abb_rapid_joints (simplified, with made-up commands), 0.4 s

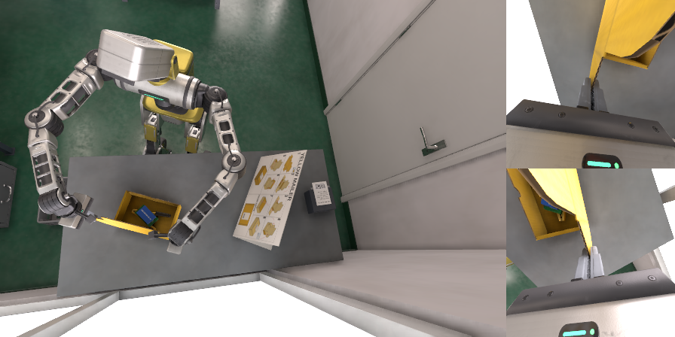R joints 93 16 -82 54 -85 88 -52, 591 -80 179, 7 21 -98, 100 0 7, 3. L joints 102 32 -100 57 104 -86 -65, 592 237 179, 7 -10 -99, -100 0 -7, 2. Torso joints 424. Base. Camera 614 327 1268, -33 11 -94, -23 95 19
T_ROB_R: MoveAbsJ [93.5,15.7,-82.2,53.9,-85.5,88.4,-51.7], v10, fine, tool0;
T_ROB_R: g_MoveTo 2.5;
T_ROB_L: MoveAbsJ [102.1,31.8,-100.1,57.4,104.3,-86.3,-65.3], v10, fine, tool0;
T_ROB_L: g_MoveTo 2.4;
Set_torso [424.4];
Set_base [0.0,0.0,0.0];

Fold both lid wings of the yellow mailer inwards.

T_ROB_R: MoveAbsJ [93.2,19.0,-82.7,61.9,-86.8,86.5,-38.4], v80, fine, tool0;
T_ROB_R: g_MoveTo 0.1;
T_ROB_L: MoveAbsJ [103.3,34.7,-101.5,63.6,104.6,-84.2,-53.6], v80, fine, tool0;
T_ROB_L: g_MoveTo 0.1;
